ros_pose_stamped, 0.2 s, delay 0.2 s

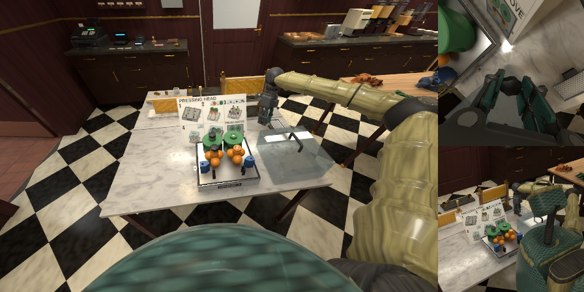R 791 -337 181, -17 5 -98, 60 -79 -14, 35. Base. Camera 130 -9 697, 68 -7 -73, -10 -100 0
pose: {position: {x: 0.7912, y: -0.3373, z: 0.1814}, orientation: {x: -0.943, y: -0.321, z: 0.074, w: 0.049}}
gripper: {position: 0.0350}
base: {forward: 0.0000, left: 0.0000, turn_left: 0.000}

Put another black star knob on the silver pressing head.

pose: {position: {x: 0.7759, y: -0.3042, z: 0.1861}, orientation: {x: -0.817, y: -0.573, z: 0.025, w: 0.061}}
gripper: {position: 0.0000}
